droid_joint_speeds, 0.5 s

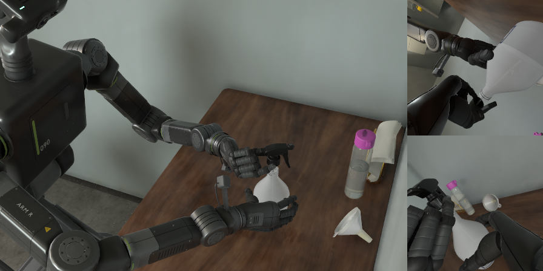R joints 79 15 -90 69 -97 7 -114, 625 142 68, -10 92 -39, 99 11 0, 96, tips 15 -12 123, 21 106 124, 4 106 125, -13 107 122, -28 104 102. L joints 26 23 -20 109 41 -11 -115, 619 149 182, 93 14 34, -16 99 4, 15, tips 14 -27 124, 15 -69 125, 6 -45 63, -10 -43 56, -22 -41 51. Torso joints 187. Camera 864 -711 990, -34 69 -63, 91 41 -4

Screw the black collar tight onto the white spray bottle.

[-0.02, -0.02, 0.02, -0.01, -0.08, 0.01, 0.06, 0.00, 0.000, 0.000, 0.000, 0.000, 0.000, 0.000, 0.000, 0.000, 0.000, 0.000, 0.000, 0.000, 0.000, 0.000, 0.000, -0.01, 0.03, -0.05, -0.04, 0.01, 0.08, 0.00, 1.00, 0.000, 0.000, 0.000, 0.000, 0.000, 0.000, 0.000, 0.000, 0.000, 0.000, 0.000, 0.000, 0.000, 0.000, 0.000, 0.000]
